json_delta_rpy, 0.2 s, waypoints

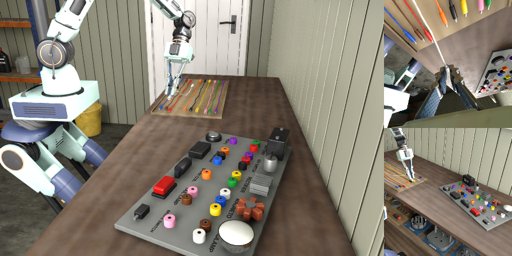R 432 50 116, -14 -49 -86, 96 -26 0, 10. Base. Camera 614 -1035 446, -8 91 -40, 100 9 0

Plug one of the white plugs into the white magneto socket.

{"arm": {"position": {"x": -10.6, "y": -58.2, "z": 7.0}, "rotation": {"roll": 6.3, "pitch": -1.5, "yaw": -7.6}, "grip": 0.00}, "base": {"forward": 0.0, "left": -0.1, "turn_left": 0.0}}
